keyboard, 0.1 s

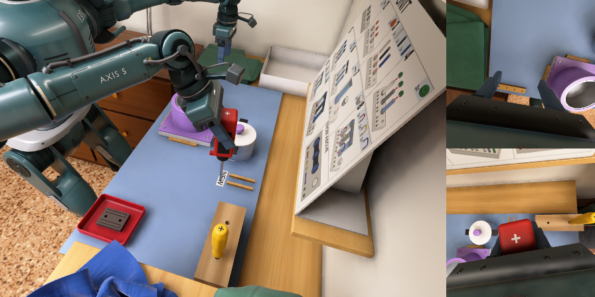R 39 385 418, 53 85 -3, -7 0 -100, 42. L 37 472 936, -1 100 0, -28 0 -96, 76. Base. Camera 654, 5 71 70, 100 -7 0

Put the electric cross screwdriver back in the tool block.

R> d4 r3 s22 e2 x10
